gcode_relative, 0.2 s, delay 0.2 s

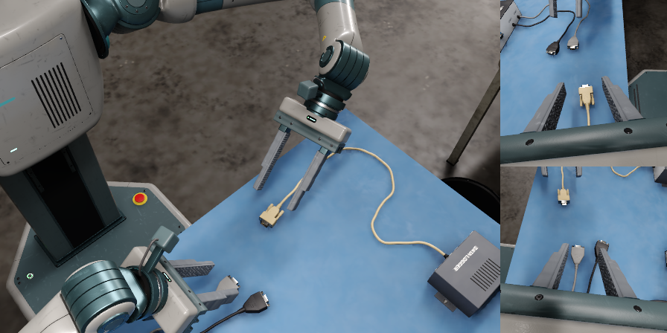R 540 57 86, 4 63 -78, 100 -3 3, 52. L 477 251 72, 16 -74 -65, -98 -21 0, 64. Camera 815 -120 889, -42 38 -83, 67 74 0

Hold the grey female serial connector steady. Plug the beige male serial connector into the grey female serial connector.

T1 G91 G1 X-0.7 Y1.4 Z-6.3 A-0.4 B0.5 C0.5 S52.0
T2 G91 G1 X0.1 Y1.4 Z-3.8 A1.9 B0.5 C-0.1 S64.0
